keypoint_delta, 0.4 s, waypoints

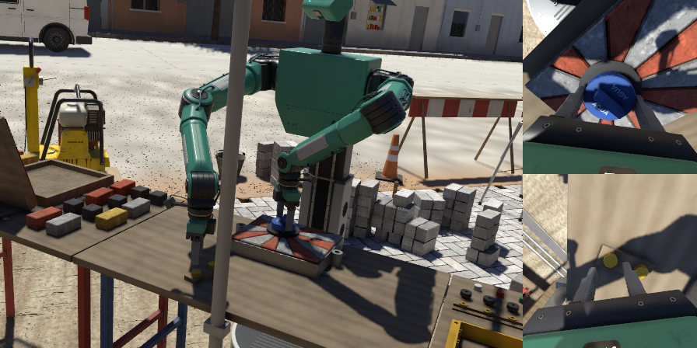R -117 675 1343, -1 100 0, 9 0 100, 42. L 137 662 1620, -1 100 0, 30 0 -95, 79. Base. Camera 748, 3 30 95, 100 -9 0

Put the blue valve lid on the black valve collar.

R500501500 L499502501471499483529501516 B500500500
